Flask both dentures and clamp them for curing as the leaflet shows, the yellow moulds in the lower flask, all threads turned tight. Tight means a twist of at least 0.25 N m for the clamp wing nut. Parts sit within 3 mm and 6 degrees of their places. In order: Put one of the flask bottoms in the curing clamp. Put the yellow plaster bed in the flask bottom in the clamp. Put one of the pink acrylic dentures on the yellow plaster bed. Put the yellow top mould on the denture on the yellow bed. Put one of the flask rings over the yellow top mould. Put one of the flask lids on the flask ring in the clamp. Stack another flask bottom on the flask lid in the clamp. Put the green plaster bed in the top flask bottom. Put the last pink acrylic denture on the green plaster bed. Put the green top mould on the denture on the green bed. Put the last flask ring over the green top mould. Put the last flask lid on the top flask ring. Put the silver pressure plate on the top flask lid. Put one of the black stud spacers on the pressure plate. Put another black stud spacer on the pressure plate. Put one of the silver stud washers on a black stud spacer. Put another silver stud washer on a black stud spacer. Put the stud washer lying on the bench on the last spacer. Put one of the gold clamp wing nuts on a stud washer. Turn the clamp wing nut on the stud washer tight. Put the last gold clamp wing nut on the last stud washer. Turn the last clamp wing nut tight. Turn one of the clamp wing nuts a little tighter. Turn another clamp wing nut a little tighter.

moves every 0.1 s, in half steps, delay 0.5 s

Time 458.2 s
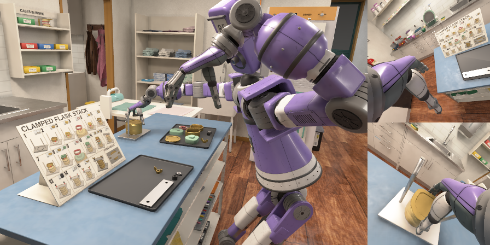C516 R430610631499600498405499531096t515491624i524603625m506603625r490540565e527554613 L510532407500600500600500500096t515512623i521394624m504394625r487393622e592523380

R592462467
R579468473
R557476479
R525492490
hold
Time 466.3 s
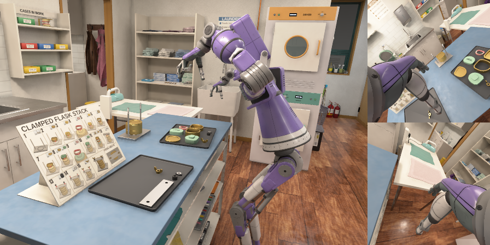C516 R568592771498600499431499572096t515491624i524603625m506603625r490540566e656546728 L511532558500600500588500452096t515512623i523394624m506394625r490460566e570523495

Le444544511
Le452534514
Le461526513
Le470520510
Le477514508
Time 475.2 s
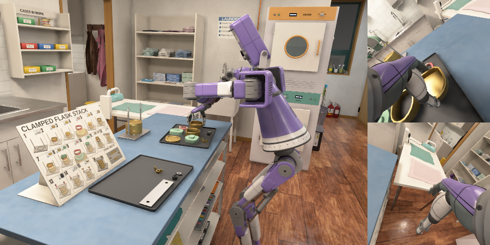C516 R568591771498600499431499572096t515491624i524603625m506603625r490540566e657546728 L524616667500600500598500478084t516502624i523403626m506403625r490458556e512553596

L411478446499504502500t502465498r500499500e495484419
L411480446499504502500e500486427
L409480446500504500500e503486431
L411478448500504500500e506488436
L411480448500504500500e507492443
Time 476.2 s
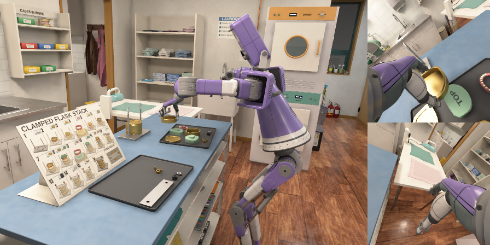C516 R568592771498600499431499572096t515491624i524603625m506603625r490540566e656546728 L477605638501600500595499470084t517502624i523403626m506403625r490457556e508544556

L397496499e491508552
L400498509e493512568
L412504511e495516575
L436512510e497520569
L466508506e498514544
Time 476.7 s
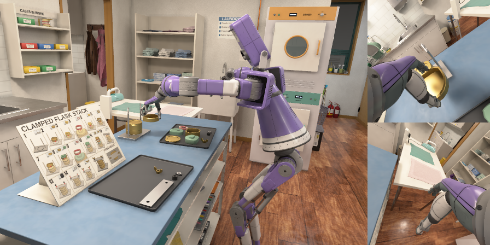C516 R568591771498600499431499572096t515491624i524603625m506603625r490540566e657546728 L449602630501600500595499467084t517502624i523403626m506403625r490457556e508543555

Le499502513
hold
L502496501
hold
L502498501
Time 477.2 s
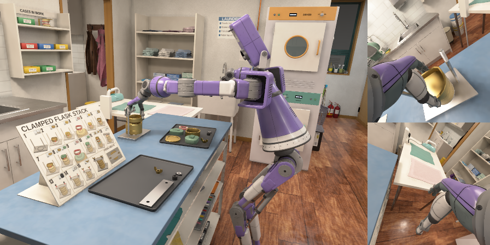C516 R568592771498600499431499572096t515491624i524603625m506603625r490540566e656546728 L429604631501600500595499467084t517502624i523403626m506403625r490457556e507547572

L502506501
L503512499500502500500
L503508499
hold
hold
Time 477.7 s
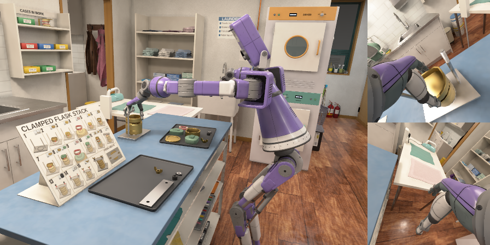C516 R568592771498600499431499572096t515491624i524603625m506603625r490540566e656546728 L429604631500600500595500467084t517502624i523403626m506403625r490457556e507547572

hold
L500502500t501482501i500508501m500510500
Lt501500500i500501500m500501500
Lt500501500i500499500m500499500
Lt500501500m500498500
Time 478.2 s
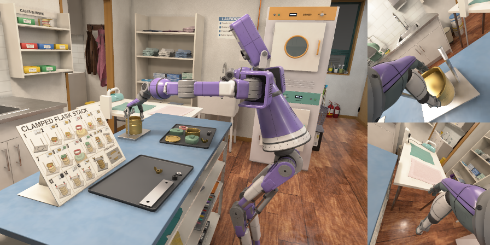C516 R568591771498600499431499572096t515491624i524603625m506603625r490540566e656546728 L429606631500600500594500467085t517502624i523403626m506403625r490457556e507549572

Lt500501500m500498500
Lt500501500i500500501m500497500
Lt499505500i500497500m500496500r500502504
L500500500t498504500i501494498m500498500r500503506
Li501493498m501499500r500503507
Lt499499500i501495498r500501505
Lr500500504
Li500499500
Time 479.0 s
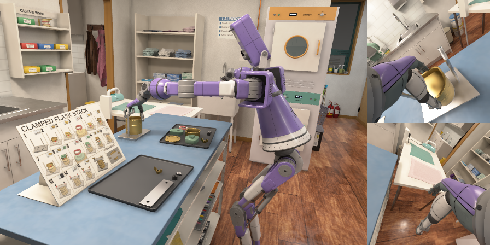C516 R568592771498600499431499572096t515491624i524603625m506603625r490540566e656546728 L429606631500600500594500467093t517507624i523399626m506399625r490457557e507549572

L502482501i500501500
L504454500i500502500r500500501
L527448497
L566470495e502468434
L594488489
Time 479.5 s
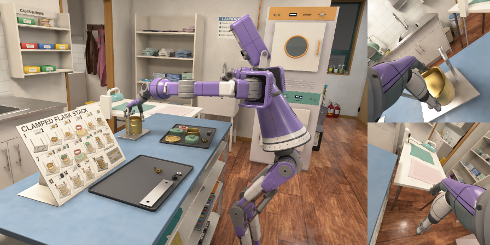C516 R568592771498600499431499572096t515491624i524603625m506603625r490540566e656546728 L429606631500600500594500467096t515508624i524396625m507398625r490460565e507549572

L608496488
L606500487501504498500
L593504487501514498500
L576508486499530497500e515498446
L558508488499548497500e515498450
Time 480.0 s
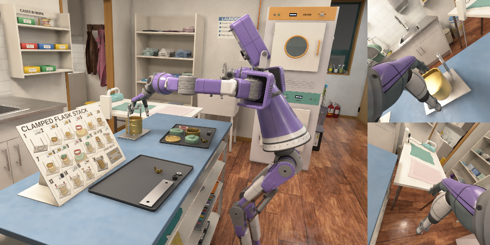C516 R568592771498600499431499572096t515491624i524603625m506603625r490540566e656546728 L442597630499600500594501467096t515508624i524398625m507398625r490460566e508542560

L545508489499560497500e515504454
L540508490501566498500e516506459
L538508489500566500500e516504465
L539510487500564500500
L539510487501564498500
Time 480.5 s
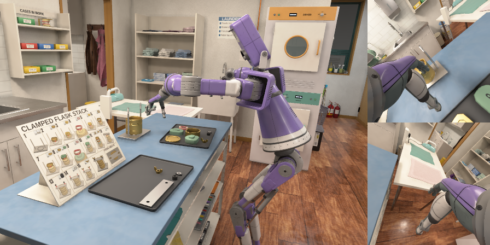C516 R568592771498600499431499572096t515491624i524603625m506603625r490540566e656547728 L465598627500600500585500447096t515508624i524398625m507398625r490460566e511541543

L539512487501564498500
L539512487501564498500
L537512487500564500500
L540510485500566500500
L539510487500564500500e493508512
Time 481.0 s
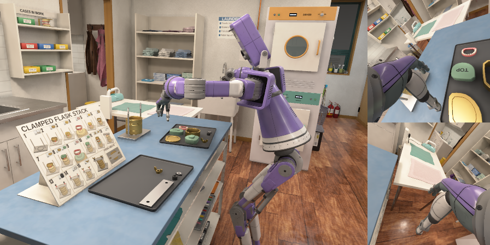C516 R568592771498600499431499572096t515491624i524603625m506603625r490540566e656546728 L476601624500600500539500408096t515508624i524398625m507398625r490460566e515543534

L539512487498564499500
L537510487498564499500
L539510487500564500500
L539512487500564500500
L537512487500564500500e489504528
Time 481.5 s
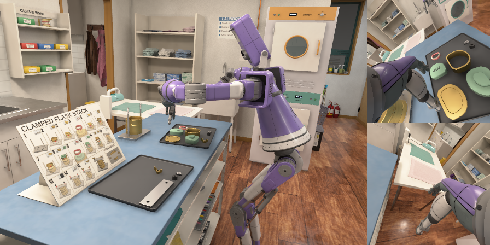C516 R568592771498600499431499572096t515491624i524603625m506603625r490540566e656546728 L487604620500600501479501402096t515508624i524398625m507398625r490460566e515547534

L537510487500562500500e489500528
L539510487500564500500e488502530
L539512487498564499500e490508531
L542512486498566499500e490506531
L542514486500564500500e492504527
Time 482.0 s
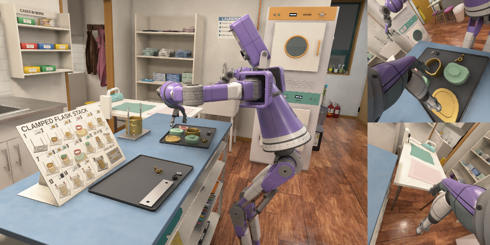C516 R568591771498600499431499572096t515491624i524603625m506603625r490540566e657546728 L498607616500600500426500432096t515508624i524398625m507398625r490460566e513550540

L539516487500562500500e493506525
L535518488500562500500e492506531
L527526491498552499500
L522536493500538500500
L517534496500522500500
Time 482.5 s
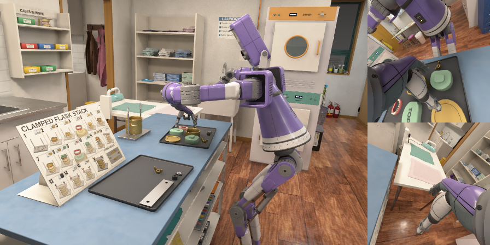C516 R568592771498600499431499572096t515491624i524603625m506603625r490540566e656546728 L509610613500600500401500488096t515508624i524398625m507398625r490460566e510551547

L508516497
hold
hold
L500500500
L499510502t500495500i500505500m500505500
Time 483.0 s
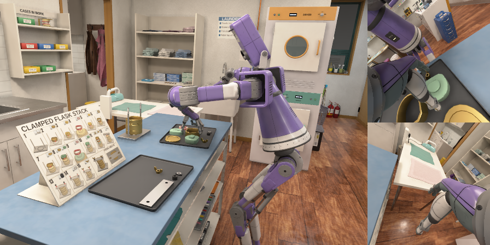C516 R568592771498600499431499572096t515491624i524603625m506603625r490540566e656546728 L517617610500600500405500531096t515508624i524398625m507398625r490460566e509555553

L499526504499498502500t500490502i500505501m500504500r500500499
L499534504499496502500t500497500i500503500m500502500r500501500
L499532502m500501500r500500501
L500522500m500501500r500500501
hold
hold
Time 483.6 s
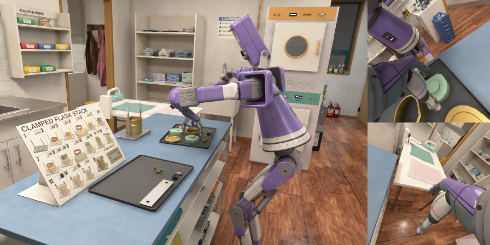C516 R568591771498600499431499572096t515491624i524603625m506603625r490540566e656546728 L517619610500600500405500531090t515505624i523401625m507400625r490460566e509556553

hold
Lt499494500i500506500m500505500
hold
Lt500494500i500506500m500505500
Lt500494500i500506500m500505500
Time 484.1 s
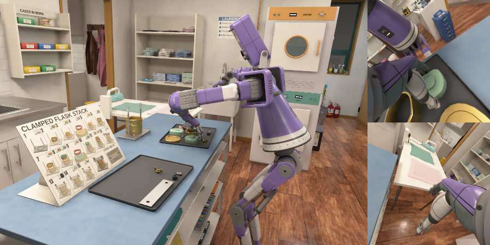C516 R568591771498600499431499572096t515491624i524603625m506603625r490540566e656546728 L516625611500600500404500529087t516504624i524403625m506402625r490460566e510558554

Lt500498500i500501500m500505500
Li500501500m500501500
Lt500486501i500507501m500505500r500500498
Lt501473499i499513501m500510499r500500497
Lt502464496i499518500m500516498r500500497
Lr500500497
L502482501i499518499m499516498r500500497
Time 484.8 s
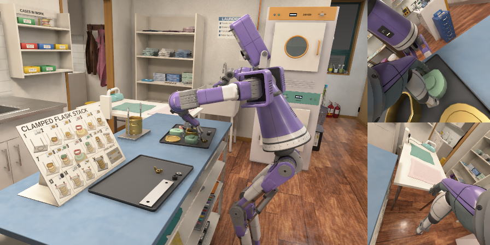C516 R568591771498600499431499572096t515491624i524603625m506603625r490540566e656546728 L516625611499600500404500529075t515498624i524409625m506409625r490460566e510558554

L500450500r500500497e497474497
L493436502500490500500r500500497e498466489
L483442504501472498500e500474483
L473458509501456498500r500499497e502482479
L465472512500444500500
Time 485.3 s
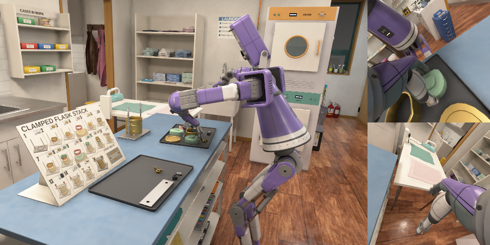C516 R568592771498600499431499572096t515491624i524603625m506603625r490540566e656546728 L517624611500600500404500529071t515495625i524410626m507409625r490460562e510558554

L463482513500438500500
L461486513500436500500r500499499
L461488513500436500500
L461486513500436500500e508490473
L461484513500434500500r500499499e509488471
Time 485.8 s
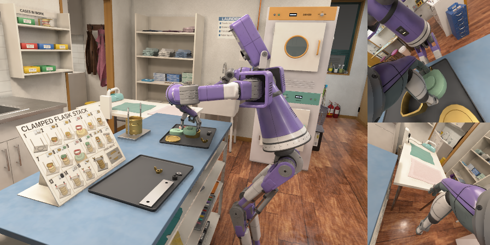C516 R568592771498600499431499572096t515491624i524603625m506603625r490540566e656547728 L511611613500600500400500499071t515495625i524410625m506409625r490459558e510552549

L461484513502436501500e512490470
L462486511502438501500e511492472
L462486511499438502500e510490474
L463488512500438500500e509492478
L460484515502436501500e511488476
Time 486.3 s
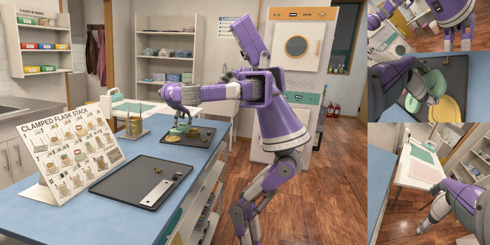C516 R568591771498600499431499572096t515491624i524603625m506603625r490540566e656546728 L500607616500600499420500440071t515495625i524410625m506409625r490458557e512550542

L461484513500436500500e509486482
L461484513499436502500e508484486
L463486513499436502500e503484493
L461484513502434501500e501482496
L463486513502436501500
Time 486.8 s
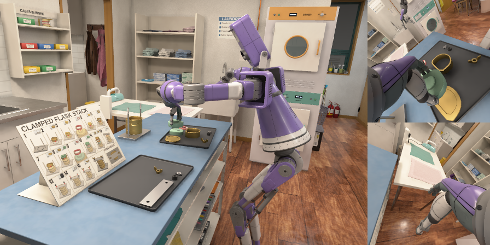C516 R568591771498600499431499572096t515491624i524603625m506603625r490540566e657546728 L489604620500600500468500405071t515495625i524410625m506409625r490457556e515548535

L460484515502436501500
L461488513500436500500
L459486512500436500500
L461486513500436500500
L459488512500434500500e485484539
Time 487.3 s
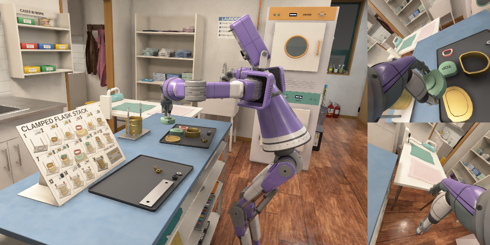C516 R568591771498600499431499572096t515491624i524603625m506603625r490540566e657546728 L478600623500600500528500404071t515495625i524410625m506409625r490457556e516543533

L459488512500436500500e485482546
L458490509500434500500
L444492511499448502500
L420492514
L400492515500496500500
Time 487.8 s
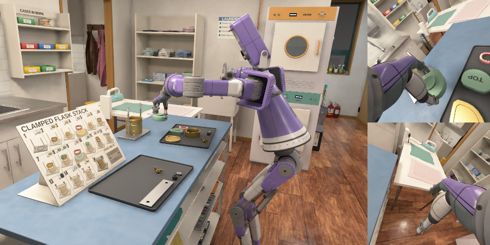C516 R568591771498600499431499572096t515491624i524603625m506603625r490540566e656546728 L467597626500600500578500438071t515495625i524410625m506409625r490457556e512540541

L392496514
L402504509
L415510508499500502500
L444512506
L475506503
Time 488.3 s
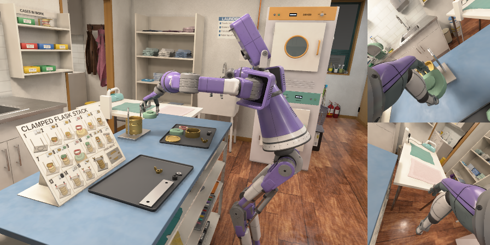C516 R568592771498600499431499572096t515491624i524603625m506603625r490540566e656546728 L447595630500600500595500469071t515495625i524410625m506409625r490457556e508540556

hold
hold
hold
L503508499e497496497
L503518499503500499500
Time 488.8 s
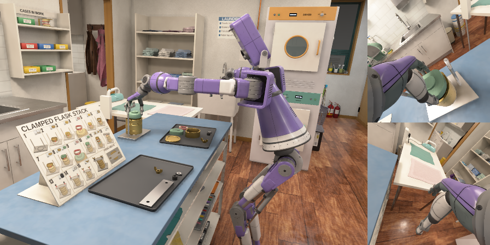C516 R568592771498600499431499572096t515491624i524603625m506603625r490540566e656546728 L429597632500600500595500469071t515495625i524410625m506409625r490457556e507544573

L501522498
L501522498
L502516501
hold
hold
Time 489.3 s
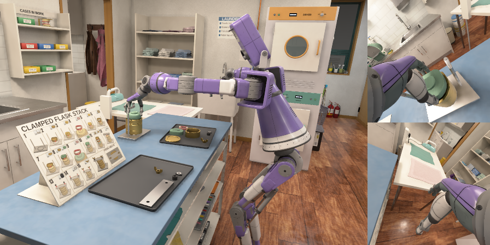C516 R568592771498600499431499572096t515491624i524603625m506603625r490540566e656546728 L429599631500600501595500469071t515495625i524410625m506409625r490457556e507544572

hold
Lt502483499i499509500m500508499
Lt500499500i500500501m500501500
Lt500501500i500499500m500499500
Lt499501500i500498500m500498500
Lt500501500m500497500
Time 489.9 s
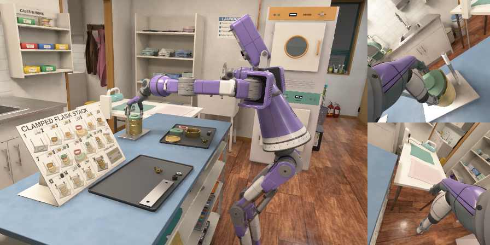C516 R568591771498600499431499572096t515491624i524603625m506603625r490540566e656546728 L429602631500600501595500469071t515495625i524410625m506409625r490457556e507546572

Lt500502500i500497500m500497500
Lt500506500i500495500m500495500r500501504
Lt500505500r500502506
Li500498500m500498500r500503507
Lr500501505
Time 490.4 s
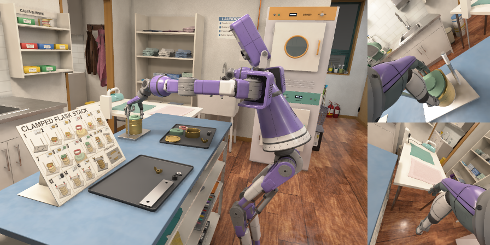C516 R568592771498600499431499572096t515491624i524603625m506603625r490540566e656546728 L429602631500600501595500469077t515498624i524407625m506407625r490457556e507546572

Lr500500504
hold
L500490500
L500472500
L500460500
L500460500
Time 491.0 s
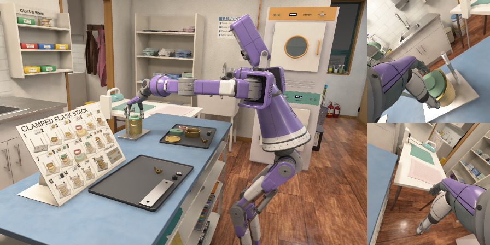C516 R568591771498600499431499572096t515491624i524603625m506603625r490540566e656546728 L429602631500600501595500469086t515504624i524403625m506403625r490460564e507546572

L500470500
hold
hold
hold
Lm500501500
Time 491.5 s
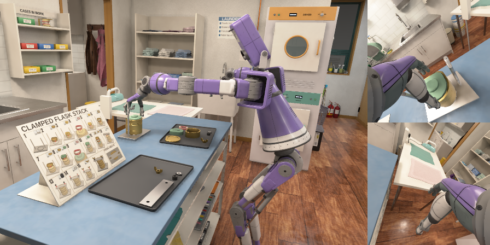C516 R568591771498600499431499572096t515491624i524603625m506603625r490540566e656546728 L429596631500600501595500469086t515504624i524403625m506403625r490459565e507543571

Lt500502500i498497500m499512499
Lt500505499i495494499m499540483
Lt500507499i493493499m499547464
Lt501507499i494495499m501537453
Li498497499m501516468
Lt500501500i498500500
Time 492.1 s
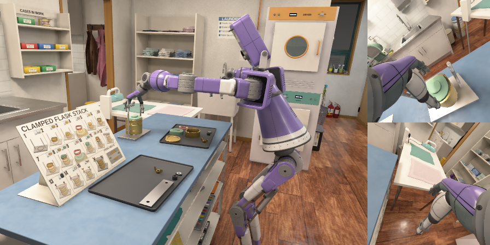C516 R568591771498600499431499572096t515491624i524603625m506603625r490540566e656546728 L429593631500600501595500469086t515504624i524403625m506403625r490459565e507542571

Li499499500m500501495
hold
L518498498t500495501i500506501
L551498496t500490501i500511501
L580496492t500487501i500512501e504478429
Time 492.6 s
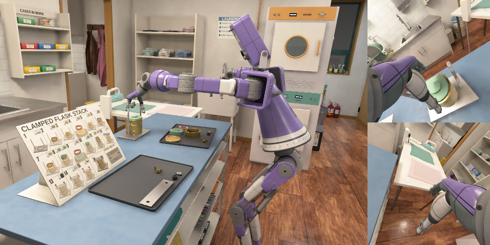C516 R568591771498600499431499572096t515491624i524603625m506603625r490540566e656546728 L429594631500600501595500469071t515512623i516396624m506456577r490459565e507542571

L596496490t500488499i500507499e508476428
L602500497501502498500t500489493i500508491
L603506510499506497500t500491491i499507492
L594514523498520499500t501491499i500507501m500500499r500500499
L581518534498542499500t500502501i500499499m501500500r500500501
